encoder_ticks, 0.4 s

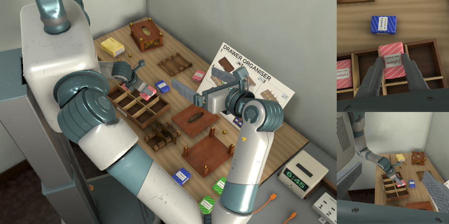R joints 38 45 -7 128 -51 84 -22, 387 -155 580, -22 91 -34, 97 19 -14, 128. L joints -22 28 -24 136 -12 -89 60, 343 291 85, 45 23 -86, 45 -90 0, 39. Torso joints 936. Base. Camera 108 -726 1205, 20 59 -78, 95 -32 0
2483,2562,1972,3503,1466,3002,1801,128,1796,2364,1776,3594,1906,1039,2736,39,936,0,0,2048

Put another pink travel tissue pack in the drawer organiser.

2482,2562,1973,3503,1466,3002,1800,128,1795,2356,1772,3587,1898,1042,2740,39,936,0,0,2048
